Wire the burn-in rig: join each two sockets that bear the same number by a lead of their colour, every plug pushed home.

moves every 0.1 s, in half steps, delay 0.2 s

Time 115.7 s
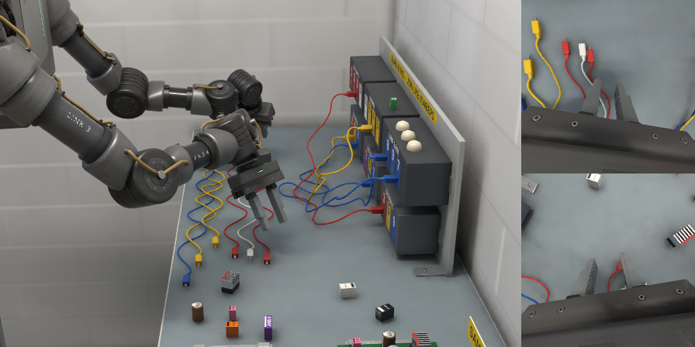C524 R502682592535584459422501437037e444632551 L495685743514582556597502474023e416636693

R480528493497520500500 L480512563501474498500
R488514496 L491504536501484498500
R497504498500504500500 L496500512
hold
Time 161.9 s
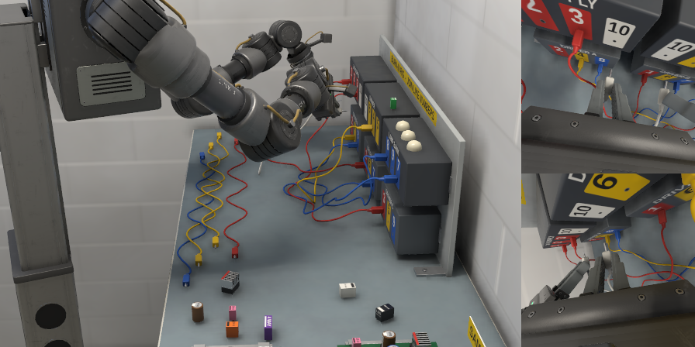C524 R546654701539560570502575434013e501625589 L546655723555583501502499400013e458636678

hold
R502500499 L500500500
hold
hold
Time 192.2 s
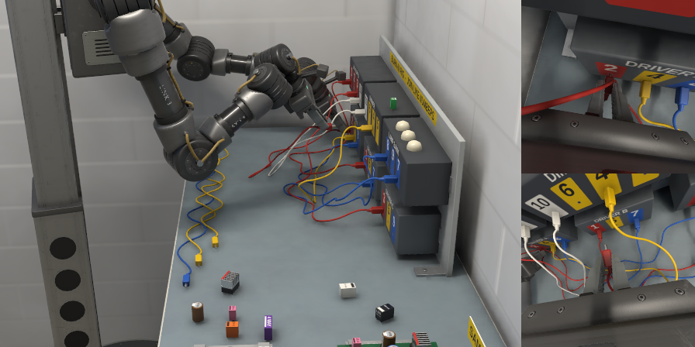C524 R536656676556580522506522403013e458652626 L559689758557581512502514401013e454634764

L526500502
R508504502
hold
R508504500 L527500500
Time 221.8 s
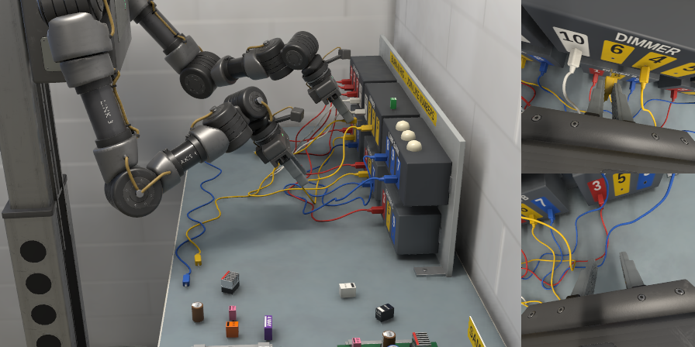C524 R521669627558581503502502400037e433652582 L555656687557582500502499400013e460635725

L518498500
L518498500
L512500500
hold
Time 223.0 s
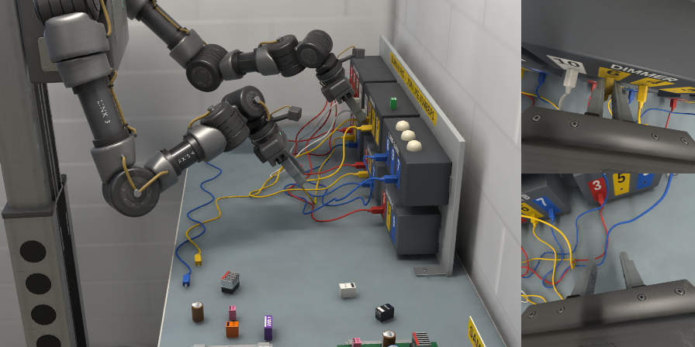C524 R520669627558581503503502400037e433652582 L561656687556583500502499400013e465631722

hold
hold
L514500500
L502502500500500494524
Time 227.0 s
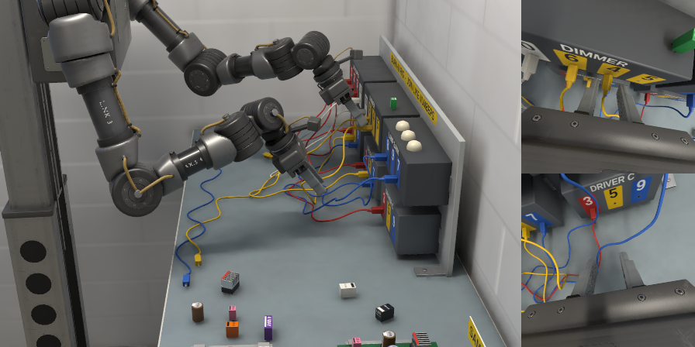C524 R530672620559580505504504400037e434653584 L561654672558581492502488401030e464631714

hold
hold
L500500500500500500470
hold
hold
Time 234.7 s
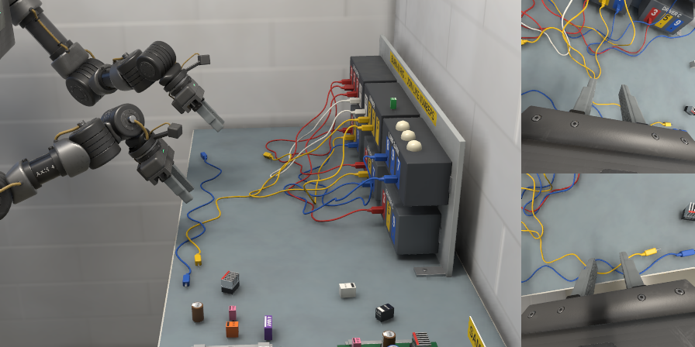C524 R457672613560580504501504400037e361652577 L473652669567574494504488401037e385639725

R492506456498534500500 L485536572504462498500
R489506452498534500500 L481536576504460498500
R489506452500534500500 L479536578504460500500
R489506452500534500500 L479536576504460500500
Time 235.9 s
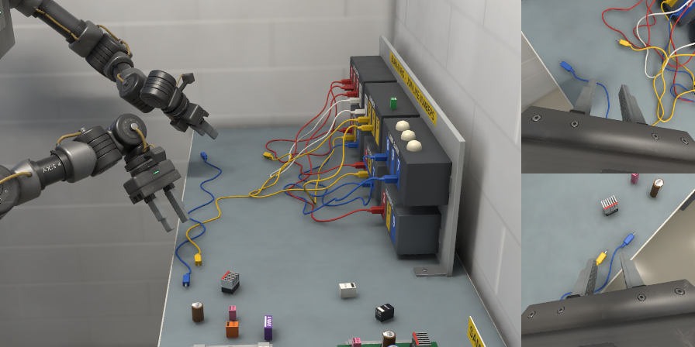C524 R454678587548580464438502422037e373639552 L462674711547574549576495435037e393628745

R504522466500528500500 L483530558496460506500
R504520464500528500500 L483530558496460506500
R504520464500528500500 L483530556496460506500
R506522464498528502500 L483532556496460506500
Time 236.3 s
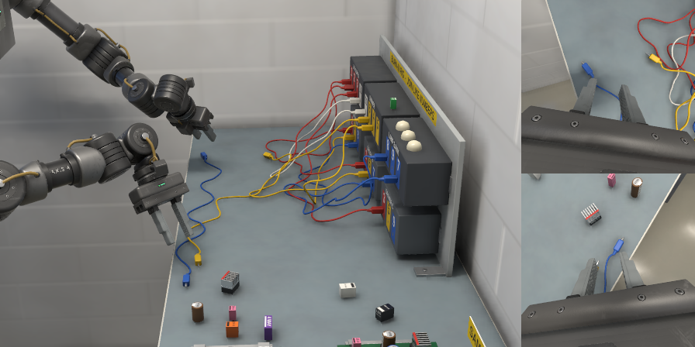C524 R455682580539580455423501436037e375639553 L459680723529577557591497458037e391631744

R506522466498528502500 L485530554496462504500
R504518470500524500500 L487526548496466504500
R502512478500518500500 L490520538496474502500
R500508488500510500500 L494510520498486500500
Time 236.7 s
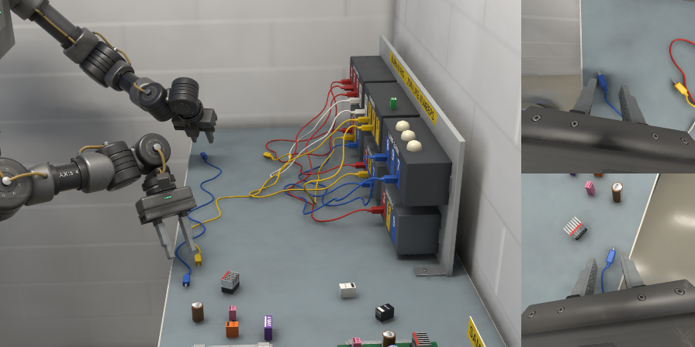C524 R456687573529580448413500452037e378638555 L456686734510579560599500484037e389633742

L496504506
R500500500 L500500500500500500500
hold
hold
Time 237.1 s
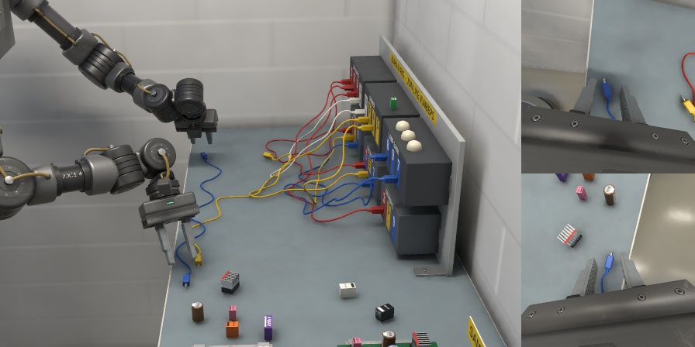C524 R457688571527580447410500456037e378638556 L455688736506580560600500490037e389633741

R504520498 L504520500
R506538498 L506538502
R506546498 L504548502
R506538498 L504540502
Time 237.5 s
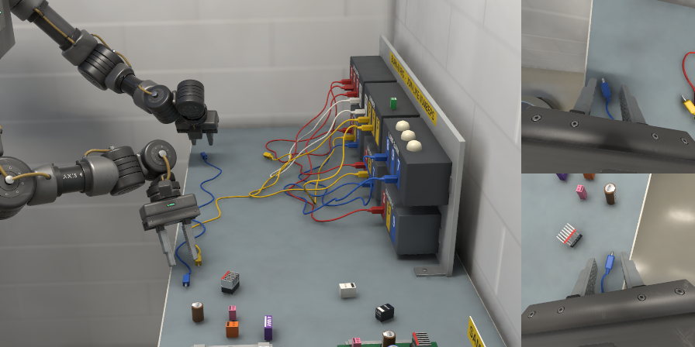C524 R457692571527580447410500455037e379639557 L456692736506580560600500490037e388634738

R502528500 L502528502500500500500
R500518500 L500518500
hold
R500502500
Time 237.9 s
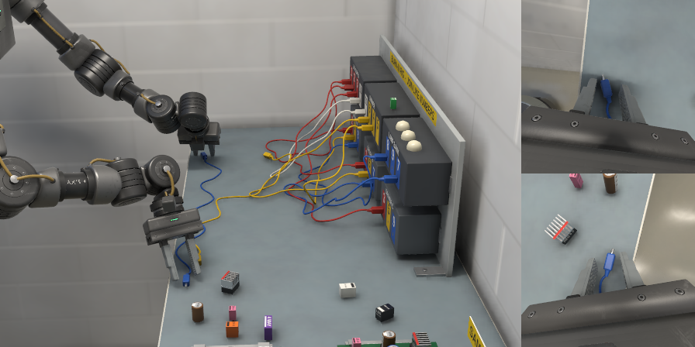C524 R458698571527580447410500455037e379639558 L456698737506580560600500490037e387636734

hold
R500500500500500500463 L500500500500500500463
hold
hold
hold
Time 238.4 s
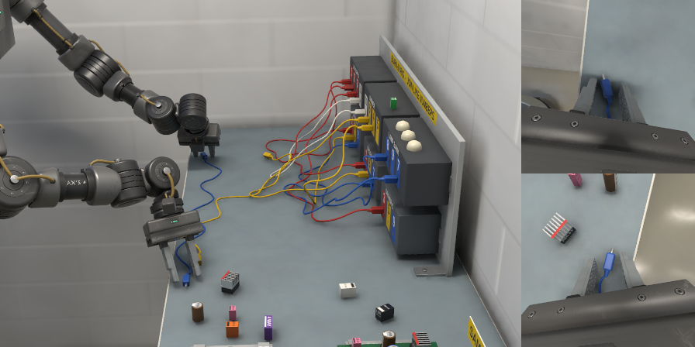C524 R458698571527580447410500455032e379639558 L456698737506580560600500490037e387636734

hold
hold
hold
hold
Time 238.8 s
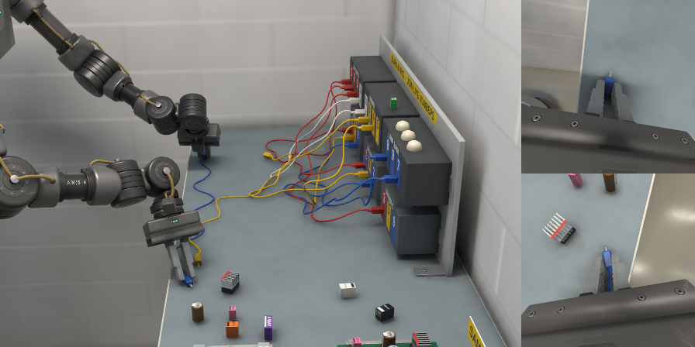C524 R458698571527580447410500455013e379639558 L456698737506580560600500490013e387636734

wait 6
L502500498
hold
hold
hold
R500480508 L500480498
R500460514 L500460496500502500500
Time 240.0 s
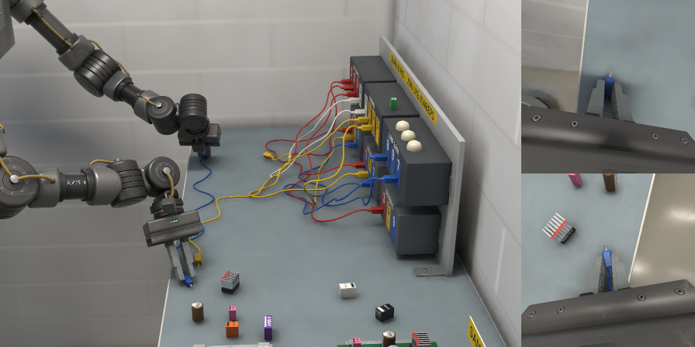C524 R458698571527580447410500455013e379639558 L457698736506580560600500490013e388636733

R500446520500494500500 L502448494502508500500
R498446524498486500500 L500450494502516500500
R498450530496476500500 L500454492504526500500
R498456532496468498500 L500460492504534500500
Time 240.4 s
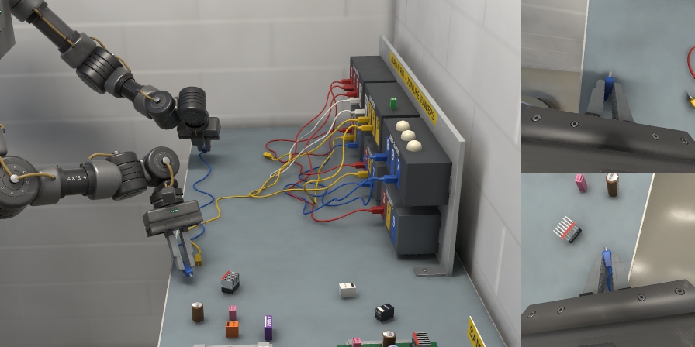C524 R458690574528580448412500453013e379638557 L457691735508580560599500487013e389634740

R498458534496464498500 L500464492506538498500
R498460532496464496500 L500464492506538498500
R498460532496464496500 L500464492504540498500
R498460532498464496500 L502464490504540498500
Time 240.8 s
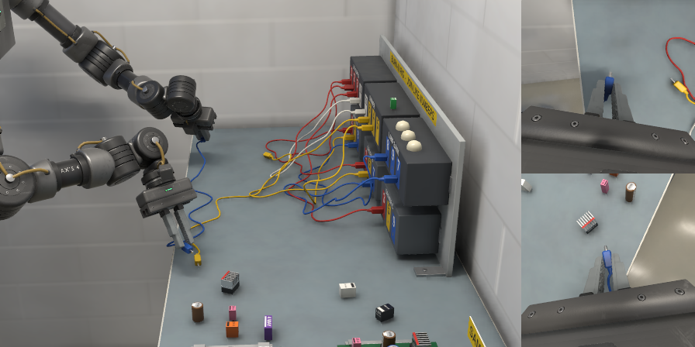C524 R458681580540578453424500435013e378636552 L457683734523577559593500464013e388631751

R498460534498464498500 L500466492504540498500
R498460534498466496500 L500466492504538496500
R500466528498470496500 L500470494504534496500
R500474522498476498500 L500478494504526498500
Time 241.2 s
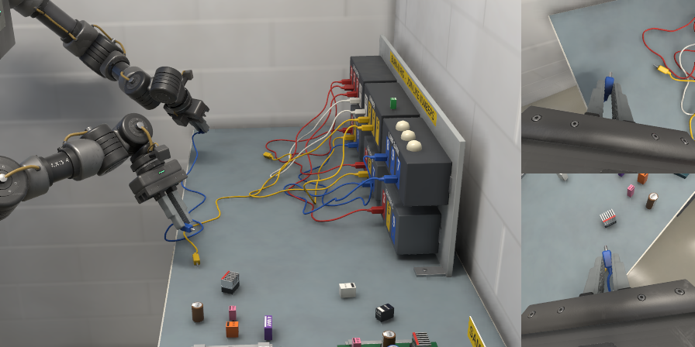C524 R457673587553577463443500418013e376636549 L457675732540575552579500439013e385629760

R500486512498486500500 L502488496502514500500
R500494504500494498500 L502494498500506500500
hold
hold
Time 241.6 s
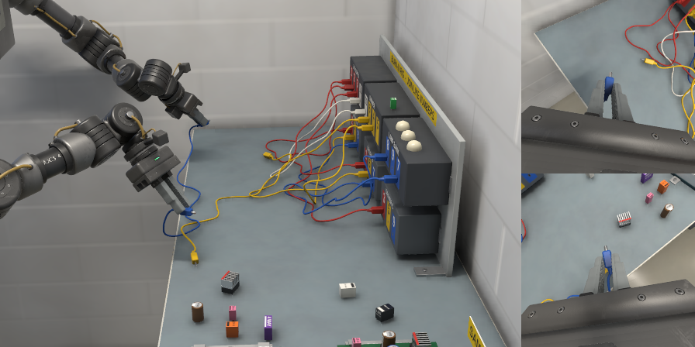C524 R457668591559575470455500411013e375636548 L457671731549574547569501428013e384628764

hold
B502500499
B509500497
B521500493
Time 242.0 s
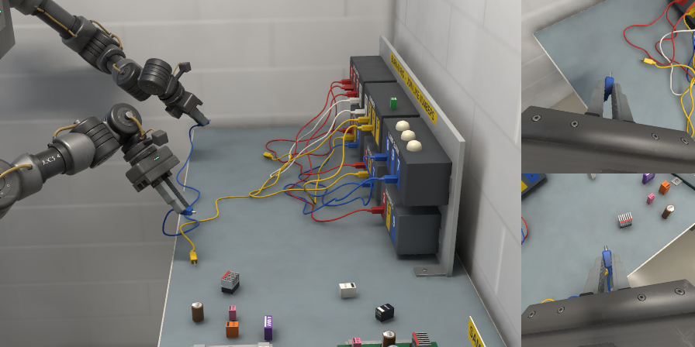C524 R457668591560575471456500410013e375635547 L457671731549574547569501427013e384628764

R504502500500500502500 B534500488
B546499484
R510506500 B555499481
B563499479
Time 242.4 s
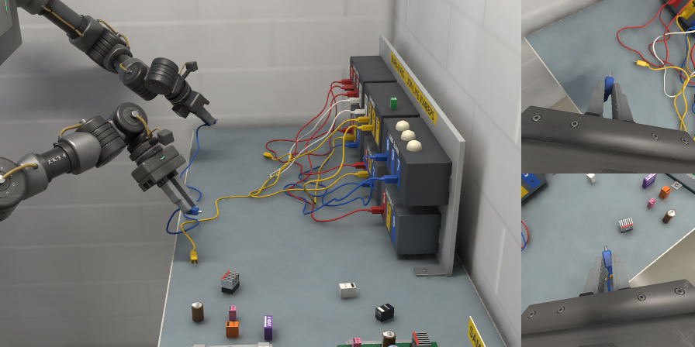C524 R464668588559575470454500411013e384636547 L468671728550573545567500426013e399628763

R502502498 L502502498 B566499479
B569498476
B567498476
B565499478
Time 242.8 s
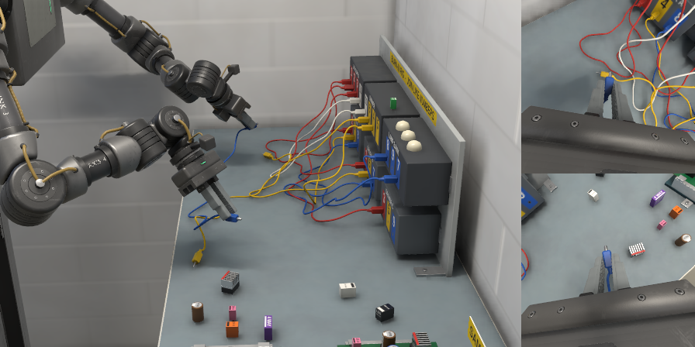C524 R486668580556575466448500414013e403636543 L498671719553574542562500422013e432628758

B559499482
R498498502 L498498502 B550499484
B539499486
B528500491
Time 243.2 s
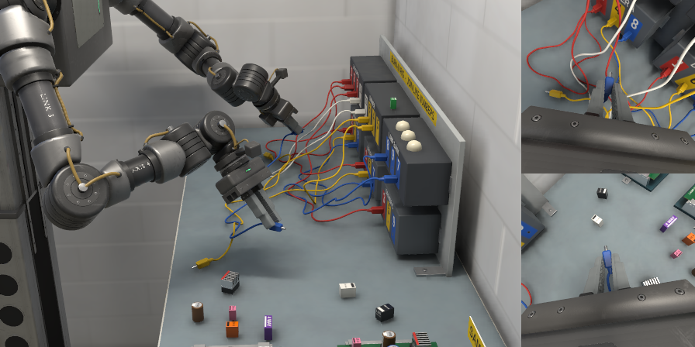C524 R507669570554576463443500418013e420636539 L528672709555574539557501418013e462628752

L492496501500500498500 B515500496
L494496501
hold
hold
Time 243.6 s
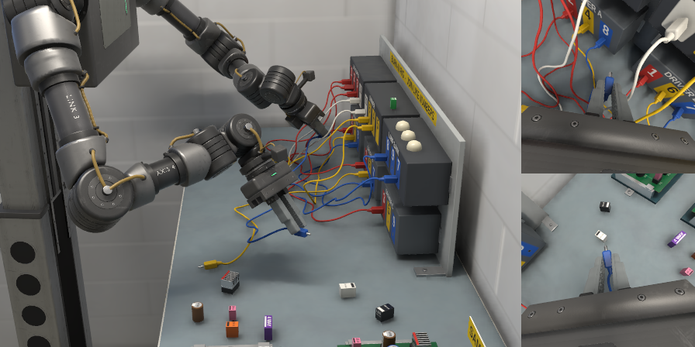C524 R516669566553576462441500419013e426636538 L539672704556574538556501417013e472628750

hold
hold
hold
hold
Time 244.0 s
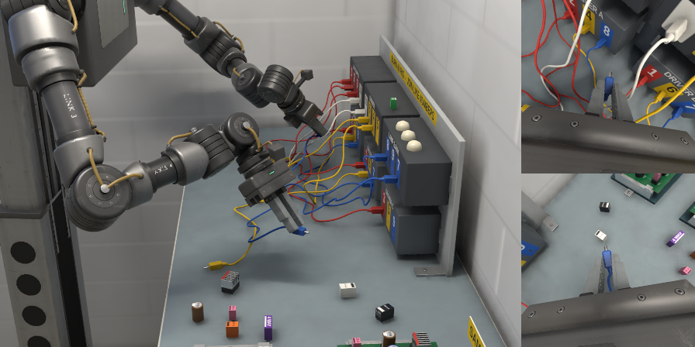C524 R514668567553575461441500419013e426636538 L538671705556573538556500417013e471628750

hold
hold
hold
hold
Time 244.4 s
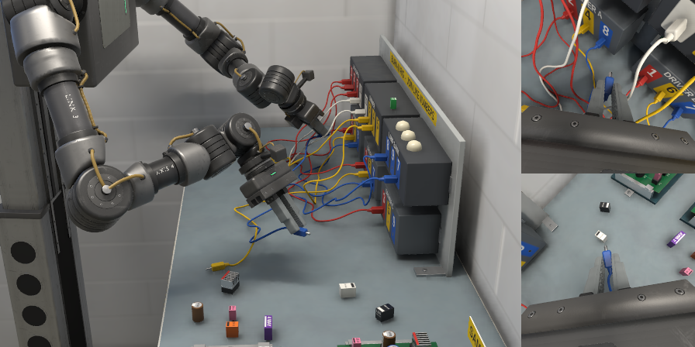C524 R514668567553575461441500419013e426636538 L538671705556573538556500417013e471628750

hold
hold
hold
hold
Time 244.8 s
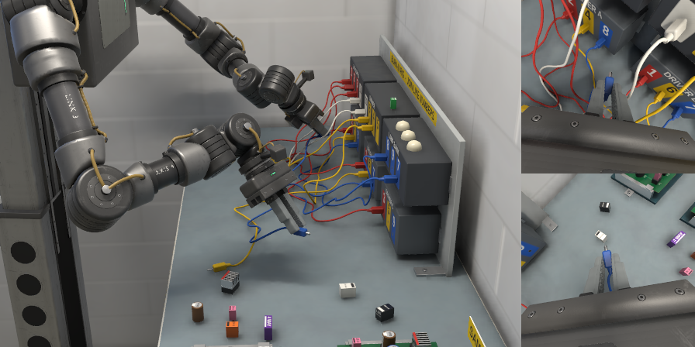C524 R515669566553575461441500419013e426636538 L538671705556574538556500417013e471628750

R508506525498490502500 L491490483497506494500
R518512550497480507500 L484478464493512491500
R527518571495470509500 L478470451488518488500
R534522576495468509500 L478470449486520488500
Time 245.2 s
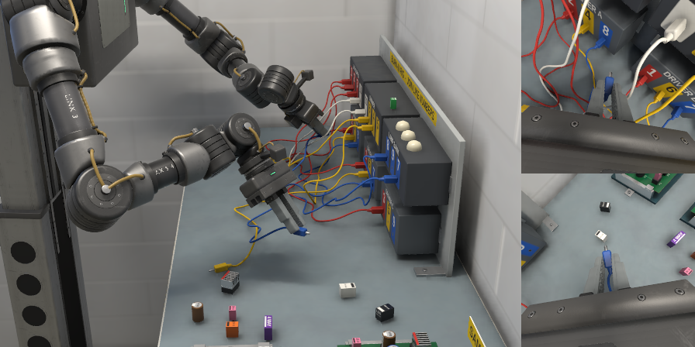C524 R516669570554576463445499417013e428637540 L537670702559573535553498416013e473626751

R546528574495466509500 L480474449486520486500
R559536566493466509500 L486480452488520488500
R570544558493466507500 L493486455488520488500
R577548553493466505500 L497492456486520488500
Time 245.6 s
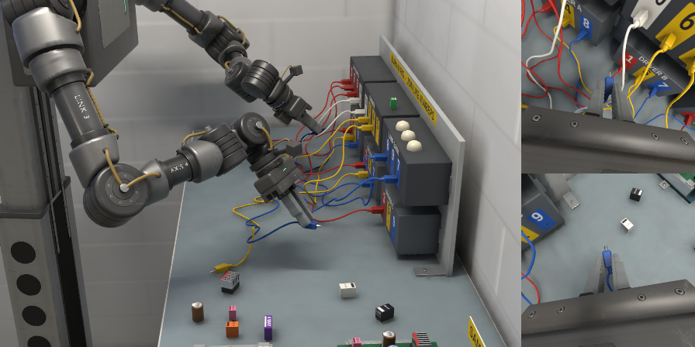C524 R523674584556578473465493407013e435640550 L533664692569569520541485410013e476621754

R581550552493466505500 L499492458486520488500
R577548551493466505500 L498492460486518490500
R568540544493470505500 L499492468489516492500
R552530532494476503500 L498496474489512494500
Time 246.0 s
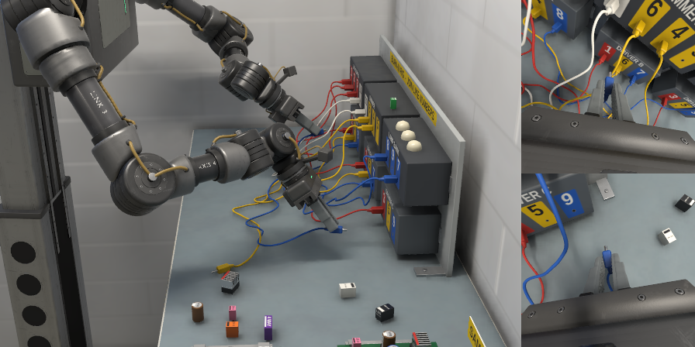C524 R539684595558579481488486402013e447636559 L532662683576564505527475407013e478618755

R529516518 L498498486493508497500
R509506505500496500500 L499498494
R500500500 L498498498
hold
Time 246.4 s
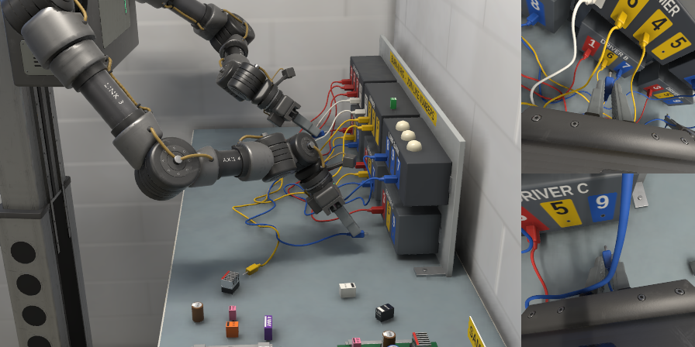C524 R548690601559580487501483402013e453634564 L532662679579562495519468407013e477619756

hold
hold
R530498495
R555496491498500500500
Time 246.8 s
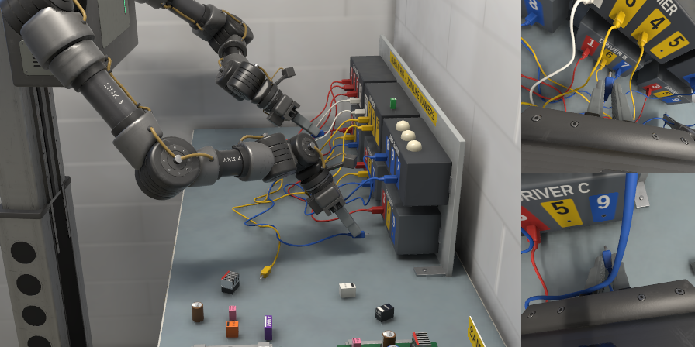C524 R548690601559580487502483402013e453634564 L532661679579562495519468407013e477618756

R557494491
R540498496
R528498498
R520496501
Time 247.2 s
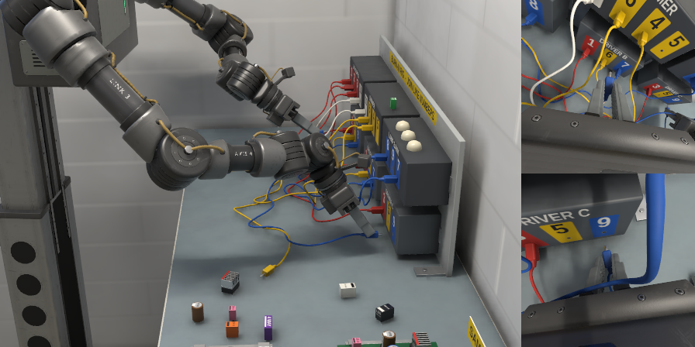C524 R557689599558580486502482402013e460629569 L532662679579562495519468407013e477618756

R518498499
R518498499
R512500500
hold
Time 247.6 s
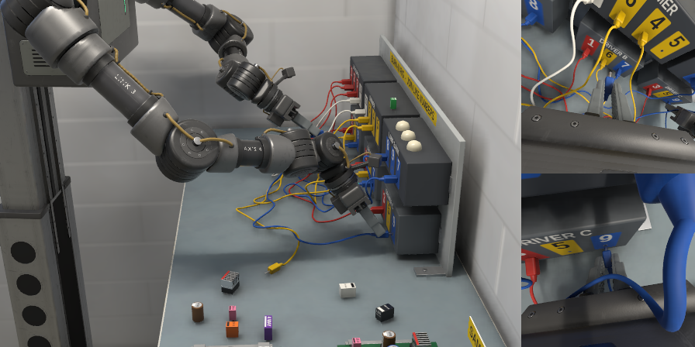C524 R561689599558580486502482402013e463627572 L532661679579562495519468407013e477618756

hold
R518500499
R528500500
R530500499
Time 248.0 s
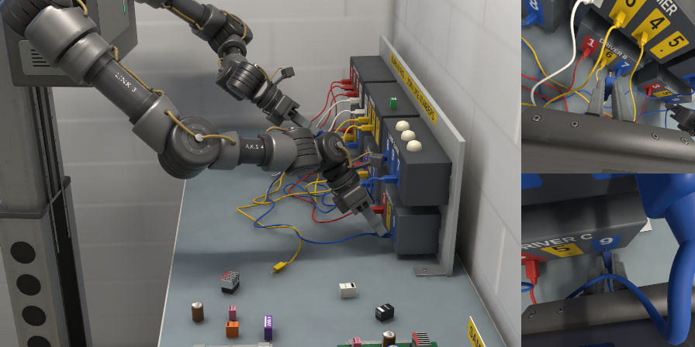C524 R562689599558580486502482402013e464627573 L532661679579561495519468407013e477618756

R530500499
R526500500
hold
hold
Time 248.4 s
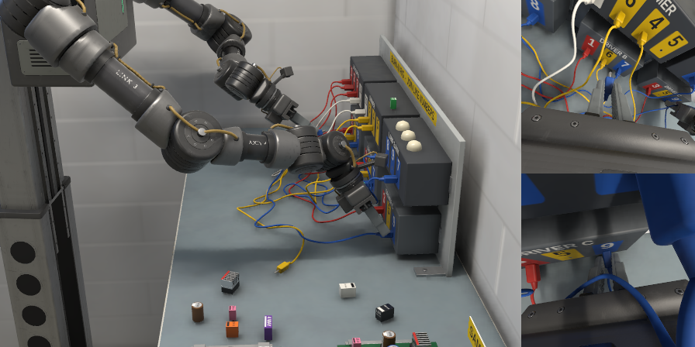C524 R563689599557581486502481402013e465625575 L531661679579561495519468407013e477618756

hold
hold
R514500500
R506500499501500496524e496500485
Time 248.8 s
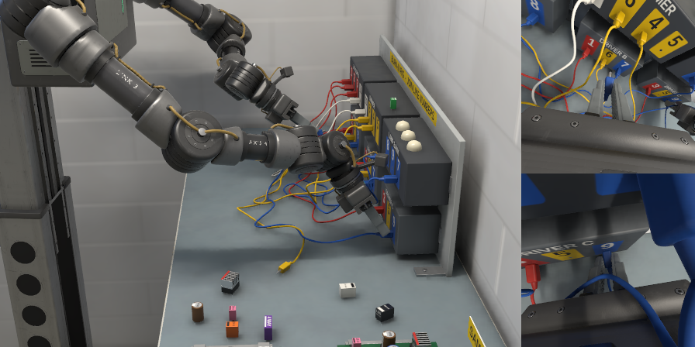C524 R563689599557581486502481402013e466625575 L531661679579561495519468407013e477618756

R504500499501500496500
hold
hold
hold
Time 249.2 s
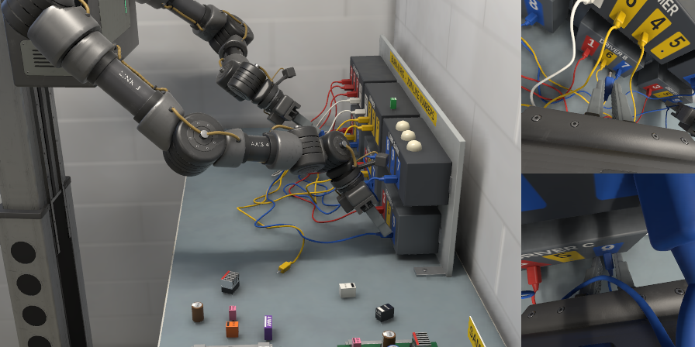C524 R564689599558580486502482402035e465625573 L533662679579562495519468407013e477619756

R496500499
hold
R500502500
hold
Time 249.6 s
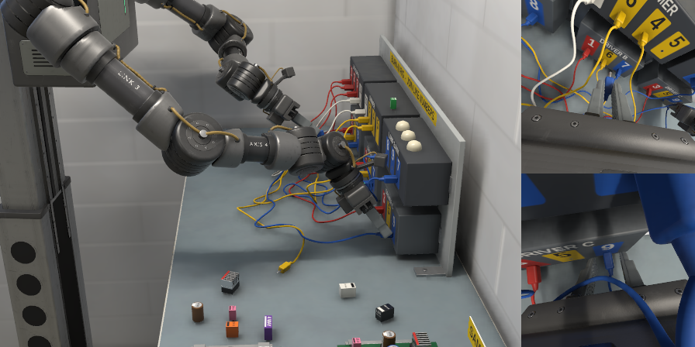C524 R563689599558580486502482402037e465626573 L532661679579562495519468407013e477618756

hold
R500498500
hold
hold
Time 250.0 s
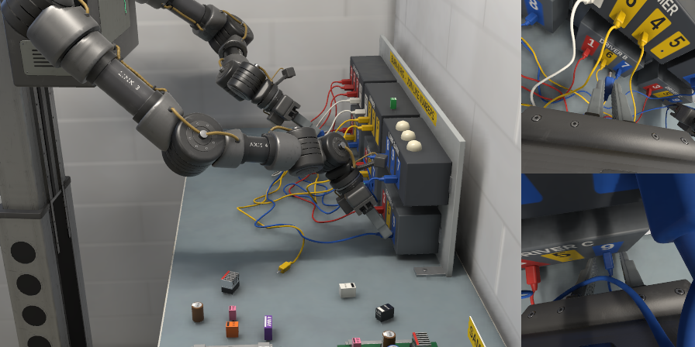C524 R564689599558580486501482402037e465626573 L532661679579562495519468407013e477618756

hold
R488484502
R475466506 L501500494
R454456503 L502498475496502501500
R436456502502500500500 L504496451492504501500
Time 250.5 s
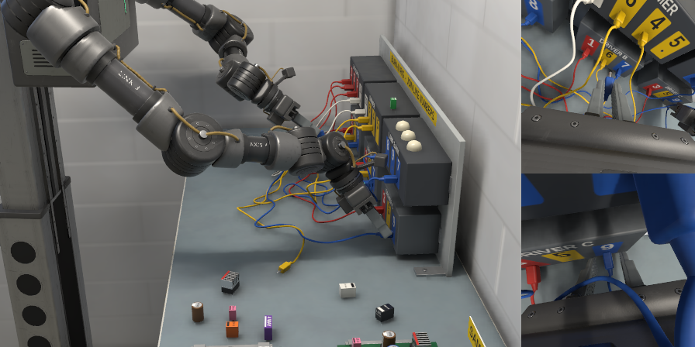C524 R562687599558580486502482402037e463627570 L532662679579562495519468407013e477619755

R414462495504500499500 L506496422488508504500
R402468493506500497500 L509494399485512504500
R396472492506500497500 L511496387483512507500
R393474490506500499500 L514494382481512505500
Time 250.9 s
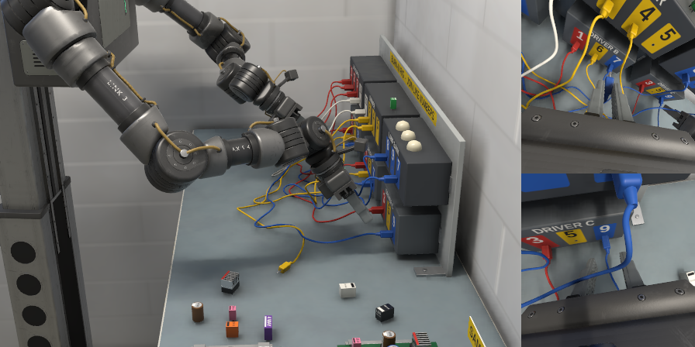C524 R548679600559580488502484401037e451635562 L534661667577563488516463408013e471630746

R405476489504500499500 L516492384481514505500
R421480486504500499500 L521488387481514507500e474530399
R441484483504500499500 L529486388481514507500
R456488477506500499500 L535482389481514507500
